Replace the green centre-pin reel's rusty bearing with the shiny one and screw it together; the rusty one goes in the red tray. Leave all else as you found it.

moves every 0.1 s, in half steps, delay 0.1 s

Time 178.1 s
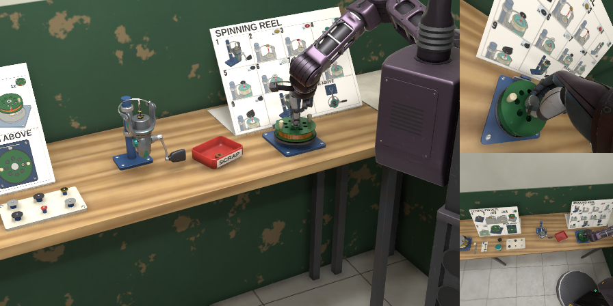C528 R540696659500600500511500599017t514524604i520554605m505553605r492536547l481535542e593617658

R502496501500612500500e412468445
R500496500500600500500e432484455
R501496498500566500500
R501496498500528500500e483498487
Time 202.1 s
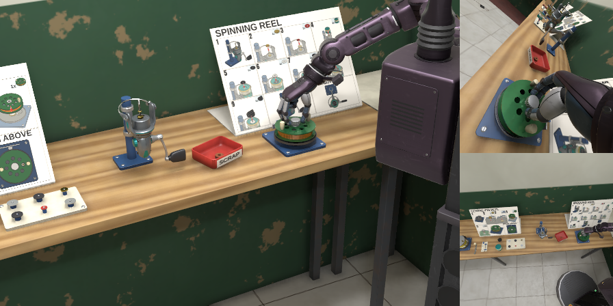C528 R540697659500600500403500476026t513520604i520558606m505559605r492533555l482532550e621624662

R500502496500394500500
R497498497499388502500
R499498497499390502500
R500500496500394500500e404506489
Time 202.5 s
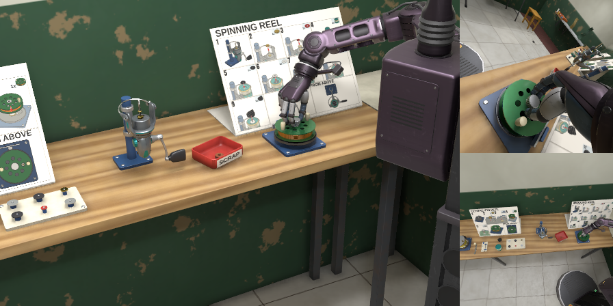C528 R540697660500600500438500422026t513520604i520558606m505558605r492533555l482532550e613634663

R500500496501418498500e413482486
R498496499503456499500
Rr500500501
hold
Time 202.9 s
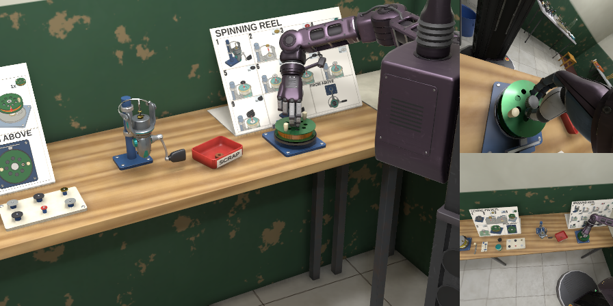C528 R539697659499600499489499401026t513520604i520558606m505559605r492533555l482532550e597633660

hold
hold
hold
Rt500505500i500494500m500496500
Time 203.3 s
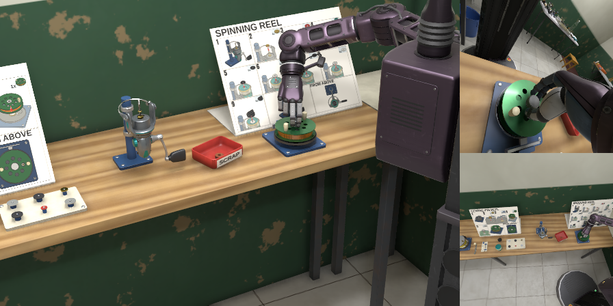C528 R540697659500600500490500400026t513520604i520558606m505559605r492533556l482532550e597633660

R501498498
Rt500505500i500494500m500496500
Rt500499500i499499499m500496500
Rt501507498i499494498m500497499r500500499
Rt501516495i498490497m500494497r500500498l500501498
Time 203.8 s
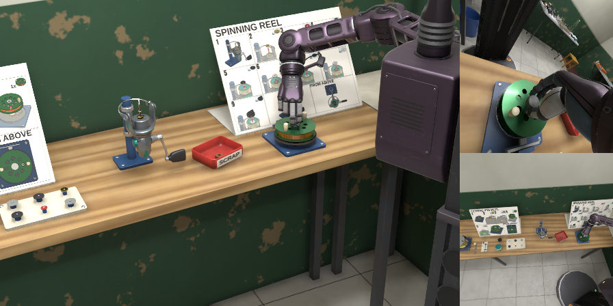C528 R540697659500600500490500400021t513521605i520555606m505555605r492533556l482532550e597633660

Rt502524492i498487496m499491496r500500497l501500498
Rt502522492l501500498
R499498497500518500500i498487495m500491496r500500498l501500498
R499498497500554500500r500500498l500500498e548488510
R501498498500586500500i498487496r500500498l500500498
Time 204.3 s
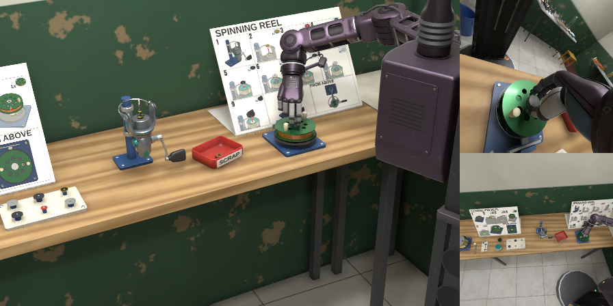C528 R540697659500600500481500402017t513524604i521553605m505554605r492533552l483533547e598633660

R501498498502604501500e590476511
R499498497502612501500m499490496r500500498l500500498
R498498499502610501500e566456500
R498498499499600502500
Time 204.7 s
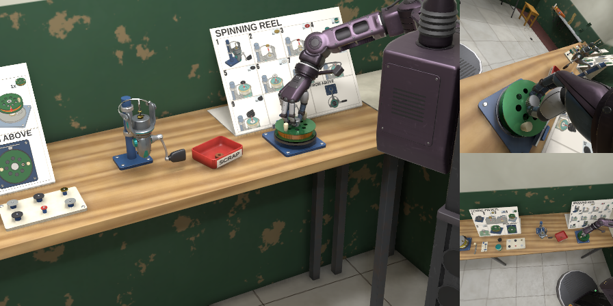C528 R540697659501600501421501439017t512524604i521553605m506555605r492533550l482533545e614629663

R498498499499574502500r499501498l500501499e509440493
R498498499499550502500e487440489
R498498499500540500500e476440484
R500498500500536500500t504522492r500501499l500501499
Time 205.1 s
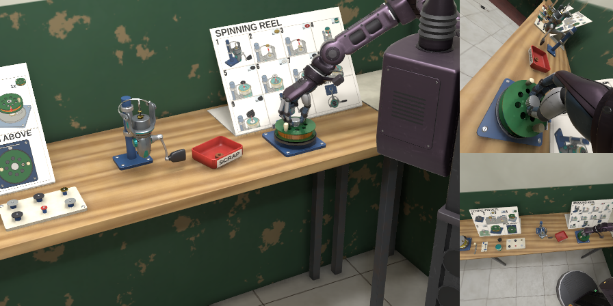C528 R540697659500600500401500483017t512524604i521552605m505554605r492534548l482534544e617617662

R501498498501536498500
R499500497501540498500e521524506
R500500496501560498500e546574513
R500498500500582500500e540592513
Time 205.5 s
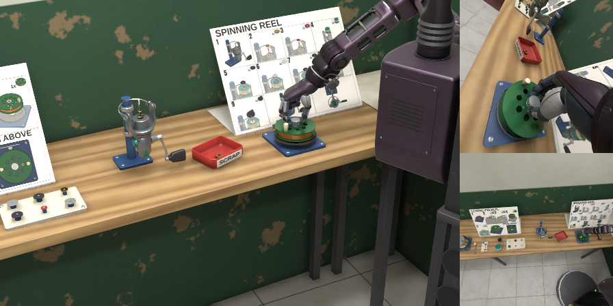C528 R540697659501600500401501510016t511524604i521552605m505554605r492535547l482535543e617614661

R499498502502602501500
R499498502502612501500
R498498499502616501500e427512500
R498498499500616500500e396474492
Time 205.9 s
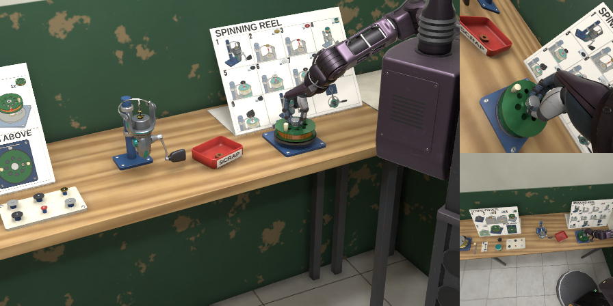C528 R540697659500600499431501573017t512524604i521552606m505554605r492535547l482535543e618628663

R499498497501616498500e374442478
R501498498501616498500e366424460
R502498501501616496500t505522492i497489496r500501500e371426445
R502496501501618496500e384440439
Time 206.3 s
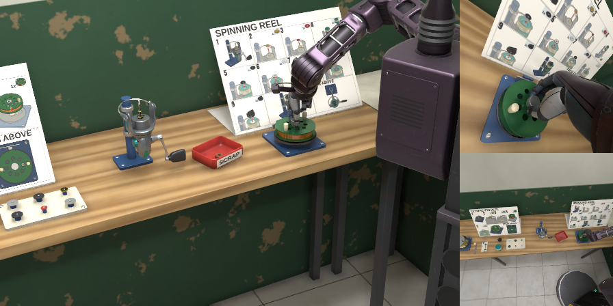C528 R539697659499600499505501600016t512524604i521552605m505554605r492535547l482535543e595619659

R501496498501614498500e402462441
R501496498501608498500e423480449
R501496498500578500500e450490464
R499496497500536500500
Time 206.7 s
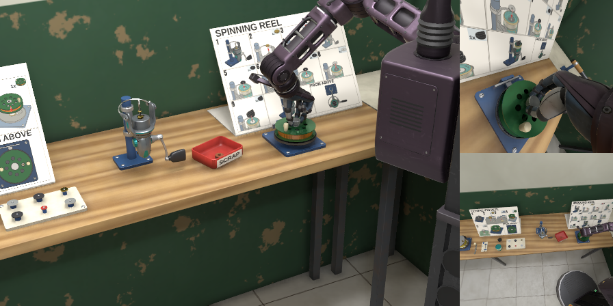C528 R540697659500600500573500568017t513524604i520552606m505554604r492536547l482535543e575611648

hold
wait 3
R501496498
R501494498
hold
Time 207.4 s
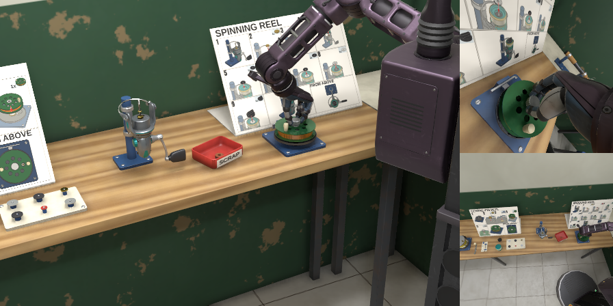C528 R540697659500600500578500562017t513524604i520552606m505554605r492536547l482535543e572610645

hold
R501494498500488500500t502516495i498492497m500493497e496486494
R500494496500472500500t501505499i500498499m500498499
R500494496502446501500t500499500i500501500m500501500
R501494498500420500500t499497500i500503500m500503500
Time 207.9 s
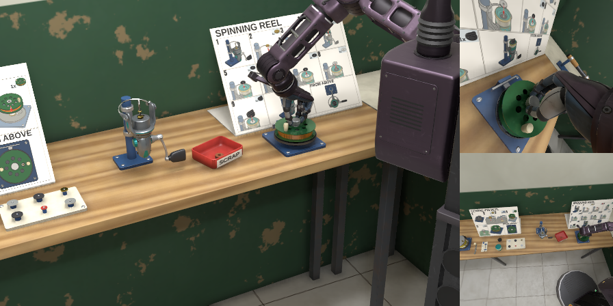C528 R540697659500600500573500569018t514523604i520554606m505554605r492536547l482535543e572608645

R501496498500400500500t499496500i500503500m500504500
R501498496500392500500e566492536
R500500496500390500500m500501500e598524559
R500500496500388500500t500501500i500502500r500499502l500499502e626552569
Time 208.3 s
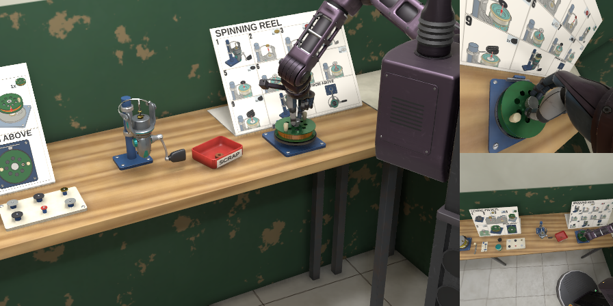C528 R540696659500600500517500599026t513519604i520557606m505558605r492536547l482535543e580604648

R501500498499388502500t500501500r500499503l500499504e639566562
R501500498499388502500e640570547
R501500498499390502500r500499505e630568530
R503500499499392502500l501499503e606556515
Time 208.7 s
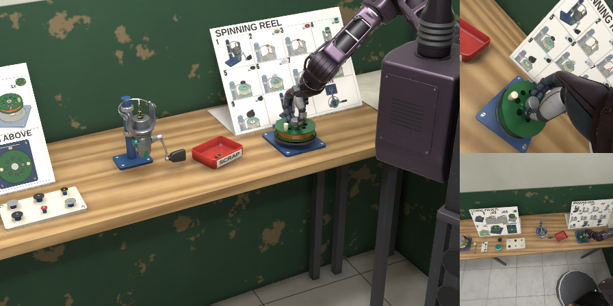C528 R539697659501600500441501581026t513520604i520559606m505558605r492535550l482534546e606615660

R502500501499402502500r500500504
R500500500499416502500r500500502
R499500497499426502500l500500501e490458492
R499498502499438502500l500500501e481464493
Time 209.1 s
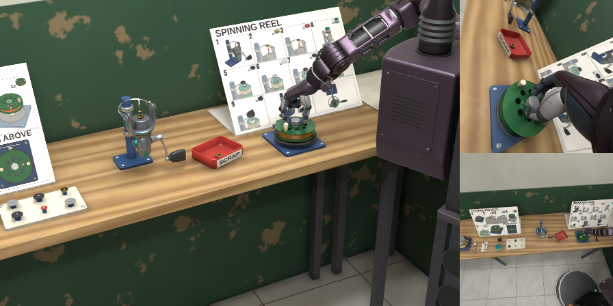C528 R540697659501600500403501525026t513520604i520559606m505558605r492534555l482533549e619619662

R499496504502450501500e496498499
R497496501502456501500
R499500497500454500500e522562509
R501500498500450500500
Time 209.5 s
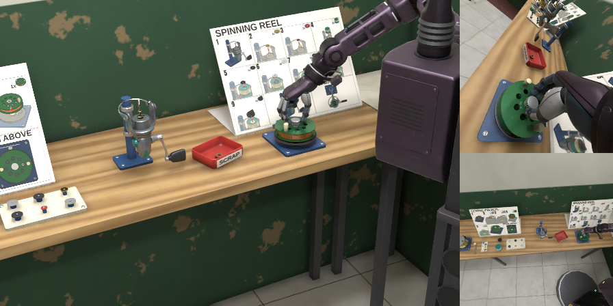C528 R539696659500600501401500486026t513520604i520559606m505558605r492534555l482533550e618618662

R503500499500428500500e500574506
R501500498500404500500
R501500498498390499500e436544499
R497498497499388502500
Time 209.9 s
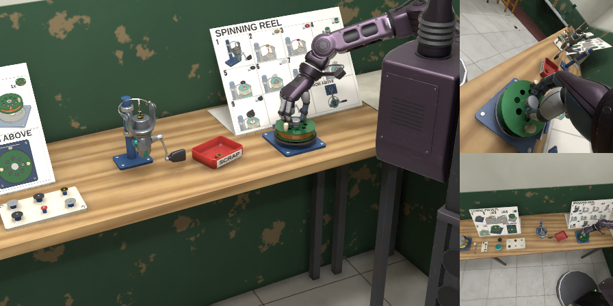C528 R540697660500600500419501441026t513520604i520559606m505558605r492534555l482533550e618632663

R498498495500392500500
R500500496500406500500e409494487
R499500497503440499500
hold
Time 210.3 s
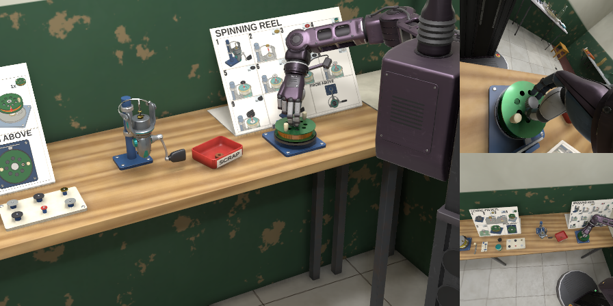C528 R540697659499600498480498402026t513520604i520559606m505558605r492534555l482533550e601635661

R503496499503496499500
hold
hold
R498500499
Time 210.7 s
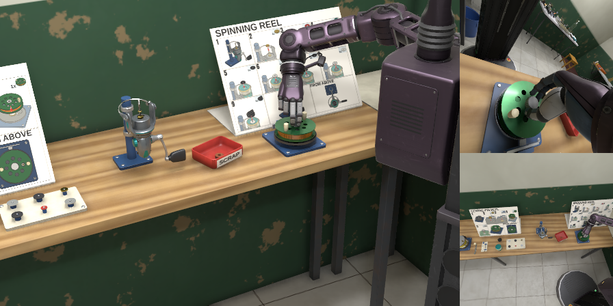C528 R540696659499600499490499400026t513520604i520559606m505558605r492534555l482533550e598633660

Rt499505500i500493500m500496501
hold
Rt500505500i499493499m500495500
Rt500501499i499497499m500499499
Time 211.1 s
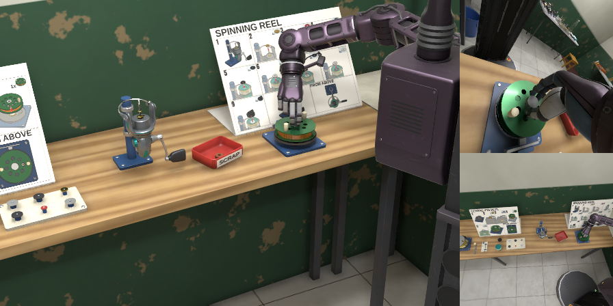C528 R540697659500600500490500400021t512522605i521555606m505556606r492534555l482533550e597633660

Rt501512497i499493498m500494498r500500499l500500499
Rt502523492i498488496m500490495r500500498l500500498
R499498497500506500500t503530488i497484494m499486494r500500497
R499498497500534500500i497484494l501500498e529490507
R499498497500566500500m499486494r500500498l501501498
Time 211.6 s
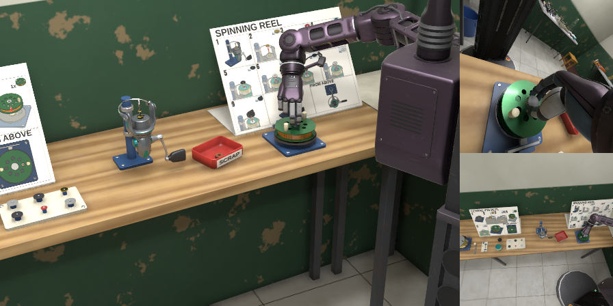C528 R540697659500600500487500401017t513524604i520553605m505554605r492534553l482533548e598634660

R499496497502592501500i498484494r500500498
R501496498502600501500r500500498l500500498e584476509
R501496498500602500500t503525490i497486495m501489495r500500498l500500498
R501498498500598500500t504528488i496485494m501488494r500500498
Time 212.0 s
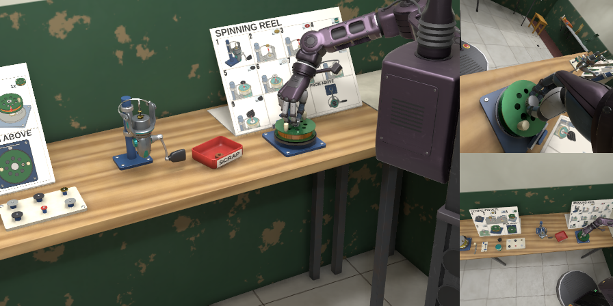C528 R540697659501600500424501435016t511524604i521553605m504553605r492534550l482533545e615628663

R499496497499582502500r500500498l500501498
R499496497499564502500i497484494r499501498
R499496497500552500500
R499496497502550501500
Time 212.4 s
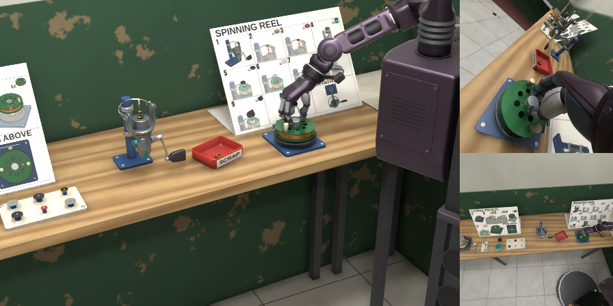C528 R540697659500600500403500474016t511524604i521553605m505553605r492534548l482534543e620623662

R499496497500548500500t505524491i497487496m499490496r500501499l500501499e477444487
R500496496498544499500t505523492i497488496e497482492
R500496496498542499500t506526489i497487495m499489495r500501499
R499496497500542500500t507528488i496485494m500487494r500501500e531546510
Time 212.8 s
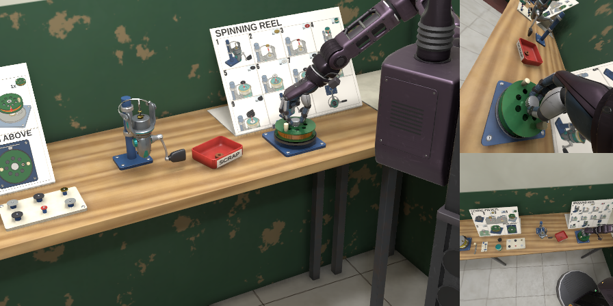C528 R540697659500600500400500506016t510524604i521552606m504554605r492535547l482535543e617614660

R499496497502542501500e529554509
R499496497503554499500t507529487e519560507
R499496497501572498500
R500496500500564500500t508526489i497486495m500488495
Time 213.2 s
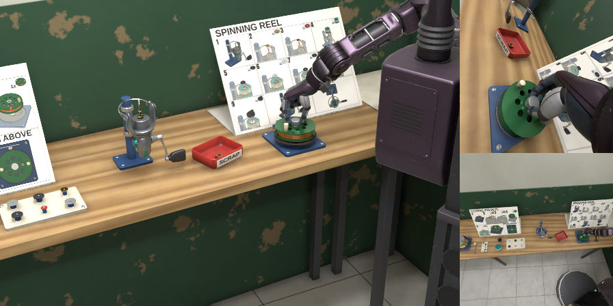C528 R540697659500600500408500539016t509524604i520552605m505554605r492536547l482535542e622624662

R500494500502536501500t509529488i497485494m500486494
Rt511529487
R500496500500502500500
Rt512529487
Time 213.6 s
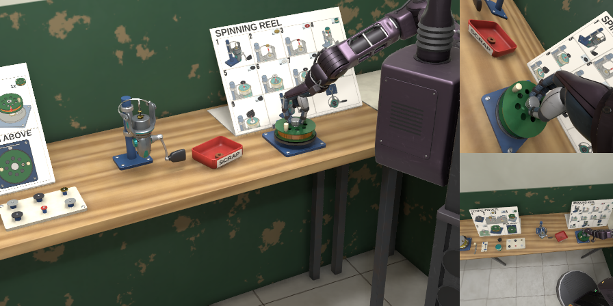C528 R539697659500600500419500558016t508524604i521551605m505554605r492536547l482535542e620628663

hold
R500494500501508498500t513532485i497484494m499485493
R501496498501530498500t513535483i496483493m499483492
R501496498500554500500t513535482i496482492
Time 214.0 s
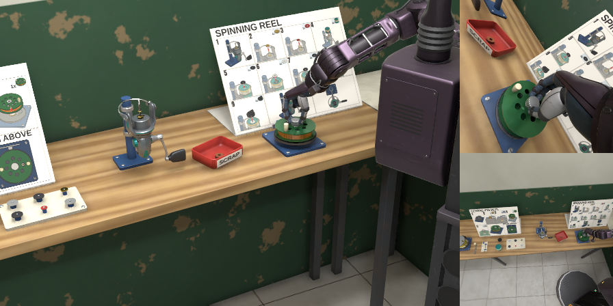C528 R540697659500600500421500561015t509525604i522551605m504553605r492536547l482535542e619628662

R499496497500572500500e449502500
R499494497501578498500e429482494
R497494497501576498500t515534482i492483492e418462490
R499494497501566498500e424456486
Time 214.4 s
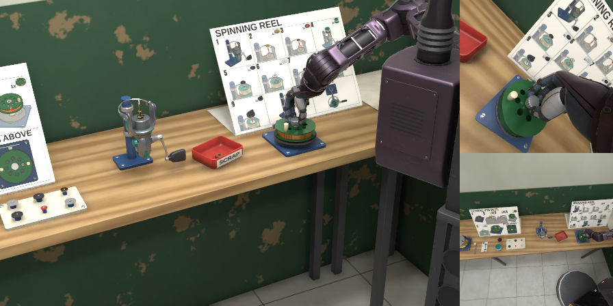C528 R540697659500600500458500591012t506526603i525549605m504553605r492536547l482535542e610628662

R501494498501540498500t520534482i494481491m501483491
Ri502479492m501486493
Rt517532482m500492496
R486494492500500500500i500478490
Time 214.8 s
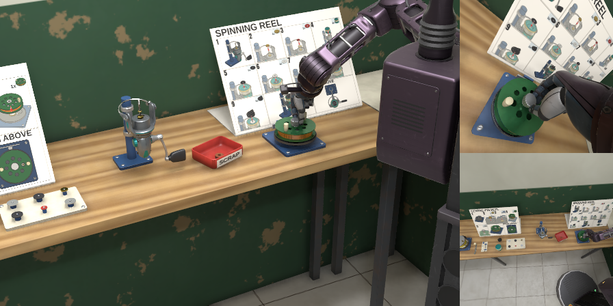C528 R542697660500600500481500598008t510528603i520553606m505544601r492536547l482535542e601623661

Rt506529485i494480492m500497499
Rt506528486i493480492
Rt504513495i498490497m500499499e496490499
R484496496t503498501i503499500m500501500
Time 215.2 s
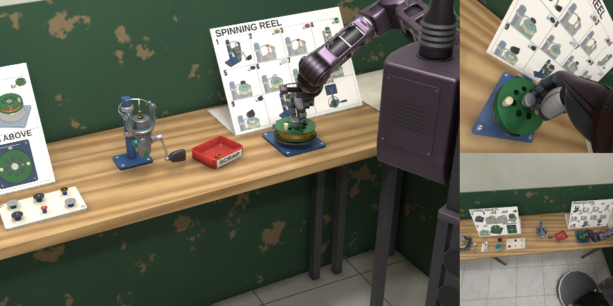C528 R542697660501600501482500598004t507531602i520555606m505540599r492536547l482535542e600623660

Rt503495501i503502500m500503501e495486496
Rt503494500i503504499m500506501
Rt504488501i500510499m500517504r500500501l500499502
Rt505474501i500521498m500532506r500497503
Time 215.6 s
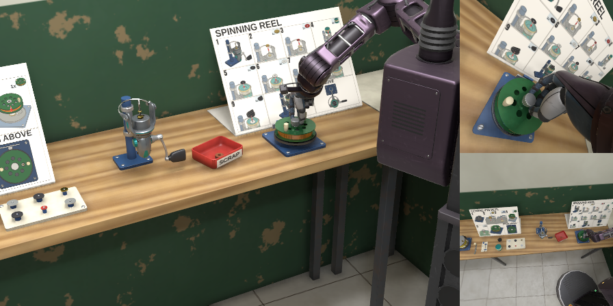C528 R542697659501600500482500598012t509525603i524559606m504541598r492536547l482535542e600621660

Rt503478501i498518499m501543505r500498505l500498505
Rt501487500i497510499m501548503r500499503l500500503
Rt500497500i497501500m503539498r500500502l500500502
Rm501502500r500500502l500500501
